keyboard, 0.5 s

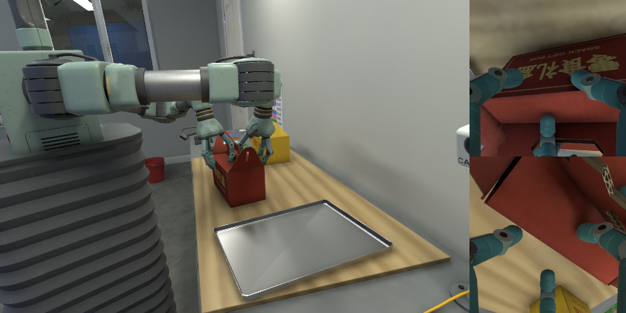R 53 280 847, -18 97 16, -53 -23 82, 63, tips 0 -38 146, 37 21 147, -33 19 146. L -83 281 830, 17 97 -16, -53 23 82, 60, tips 0 36 146, 32 -19 147, -36 -21 147. Base. Camera 426, -3 31 95, 100 9 0

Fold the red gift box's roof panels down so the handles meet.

R> d18 r38 s28 i3 e5 j1 x10 thumb 0 3 1 index -1 -1 1 middle 0 0 1 L> a26 r41 w16 k2 e3 l1 x35 thumb 0 -12 0 index -11 5 0 middle 16 8 1
